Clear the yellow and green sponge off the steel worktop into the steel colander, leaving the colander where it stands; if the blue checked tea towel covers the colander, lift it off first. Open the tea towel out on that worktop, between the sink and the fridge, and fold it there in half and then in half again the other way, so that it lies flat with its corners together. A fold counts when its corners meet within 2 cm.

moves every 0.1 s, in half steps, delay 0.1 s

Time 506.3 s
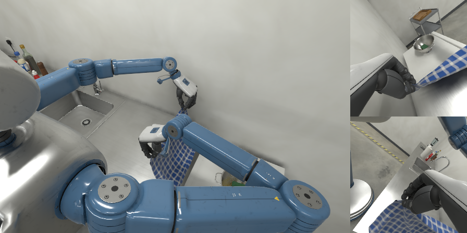C546 R475706383500600499411501545000t526556677i537574679m510566677r486561580l469560572e582635295 L519704470502600500411501545000t522449678i536431678m512429679r486439579l469441572e389640456

R435524531500500498500 L433524531498500498500
R433532531498500494500 L433534531496500494500e450530506
R431538531498500492500 L433538531494500492500e450536502
R435544531498500490500 L435544531494500492500e454540498
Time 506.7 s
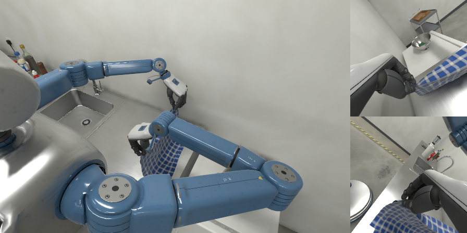C546 R462712390503600497411504545000t526556677i537574679m510566677r486561580l469560572e578642315 L506711477505600498411505545000t522449678i536431678m512429679r486439579l469441572e376645459

R437546529498500490500 L437546529494500490500e456542496
R439548527498500490500 L439548527494500490500
R439548527498500490500e452534586 L439548527496500492500
R439548527498500490500e448530585 L439548527496500492500
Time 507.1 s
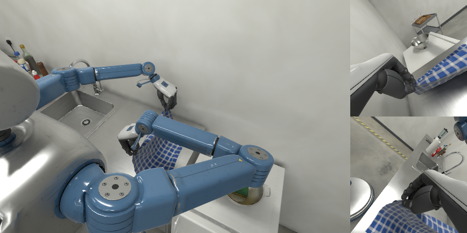C546 R450722396511599494412512545000t526557677i537574679m510566677r486561580l469560572e569650336 L494721483512599494412513545000t522449678i536431678m512429679r486439579l469441572e363653459

R441548529498500492500 L439546529496500492500
R441548529496500492500 L439548529494500492500
R441548527496500490500 L441548527494500490500
R441548527498500490500 L439550527496500490500
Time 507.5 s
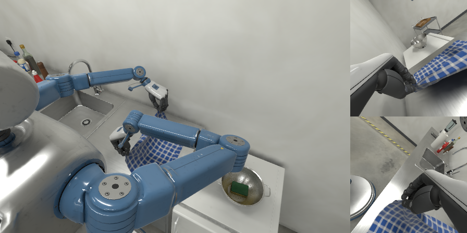C546 R437733403518598490413520544000t526557677i537574679m510566677r486561580l469560572e556657353 L481731489518598490413521544000t522449678i536431678m512429679r486439579l469441572e354661456

R439548527498500492500 L441548527496500492500e485532485
R441546527498500492500 L441546527496500492500e491526488
R441546527498500492500 L441548529496500492500e497528486
R443548527498500492500 L441550527496500492500e501530484
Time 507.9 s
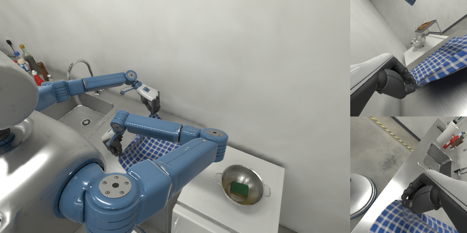C546 R425743409524596487414528543000t526557677i537574679m510566677r486561580l469560572e541664367 L468742496525596487415529544000t522449678i536431678m512429679r486439579l469441572e347669453

R445548527498500492500 L445546525496500492500e507528486
R449540524500500492500 L451540522496500492500e513522487
R455534520500500494500 L457534518496500494500
R463530518500500494500 L461530516498500496500
